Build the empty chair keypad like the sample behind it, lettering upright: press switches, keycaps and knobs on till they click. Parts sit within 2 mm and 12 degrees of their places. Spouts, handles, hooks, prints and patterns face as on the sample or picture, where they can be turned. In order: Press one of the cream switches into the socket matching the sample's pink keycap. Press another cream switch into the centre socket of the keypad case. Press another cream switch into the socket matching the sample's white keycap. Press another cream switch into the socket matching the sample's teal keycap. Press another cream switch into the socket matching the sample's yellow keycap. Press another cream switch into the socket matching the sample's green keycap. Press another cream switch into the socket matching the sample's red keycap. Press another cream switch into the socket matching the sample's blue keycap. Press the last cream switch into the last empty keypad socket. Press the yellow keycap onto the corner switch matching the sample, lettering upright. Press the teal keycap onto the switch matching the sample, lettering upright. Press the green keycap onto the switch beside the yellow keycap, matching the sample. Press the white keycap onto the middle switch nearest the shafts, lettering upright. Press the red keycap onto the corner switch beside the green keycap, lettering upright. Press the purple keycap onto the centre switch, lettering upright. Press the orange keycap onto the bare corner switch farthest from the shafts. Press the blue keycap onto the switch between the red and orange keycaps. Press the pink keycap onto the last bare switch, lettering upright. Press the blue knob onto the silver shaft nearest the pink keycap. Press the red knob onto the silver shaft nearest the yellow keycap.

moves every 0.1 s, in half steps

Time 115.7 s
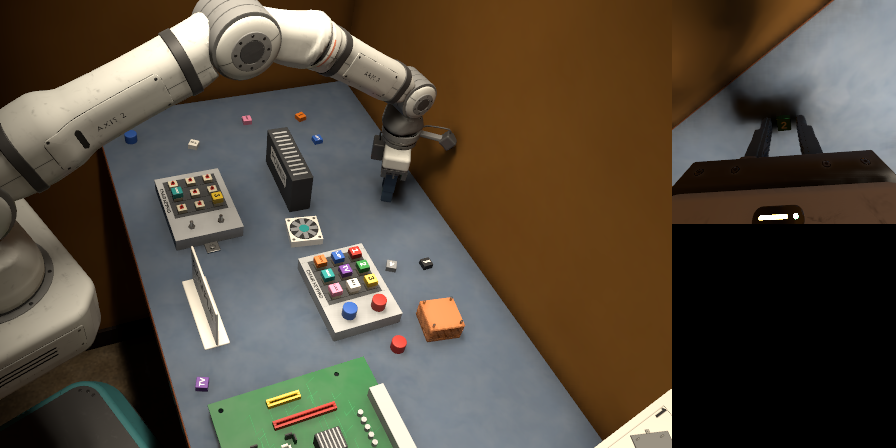C546 R553716488500600500488500401032e483614446

hold
hold
hold
hold
hold
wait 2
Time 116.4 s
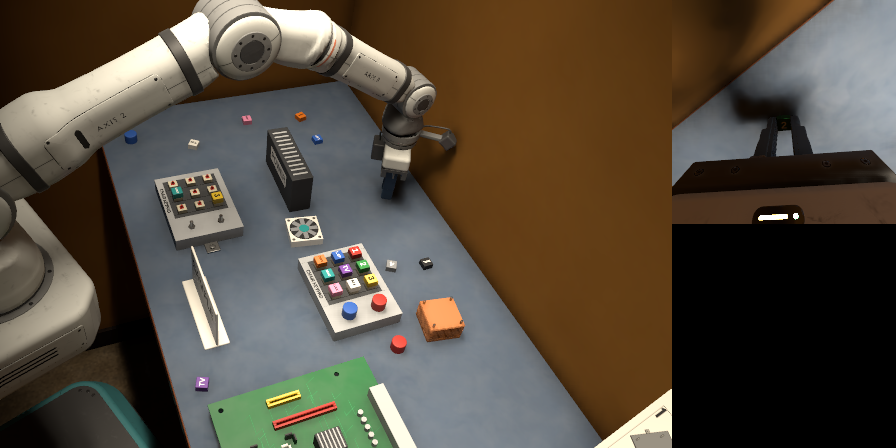C546 R553716488500600500488500401017e483614446

R500486500
R498470499
R494456499500496500500
R483448497500492500500
R464442495500488500500
